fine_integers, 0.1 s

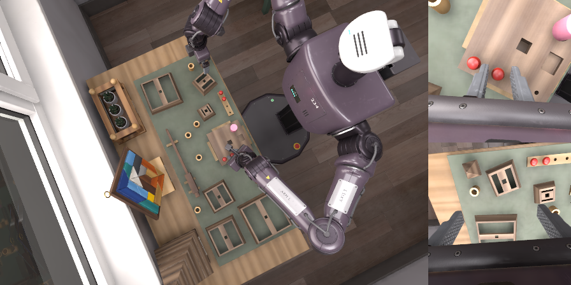R 376 -348 263, 0 0 -100, 0 100 0, 110. L 414 54 82, 14 -32 -94, -92 -38 -1, 32. Base. Camera 520 84 1191, -5 -11 -99, -90 44 0
37609,-34805,26310,-8,-31399,-15,11000,41365,5360,8215,24276,-16265,4410,3210,0,0,0

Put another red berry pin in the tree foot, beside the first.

37537,-34800,26291,-9,-31408,-14,11000,40380,2438,10007,23676,-16612,4611,3742,-26,-7,1
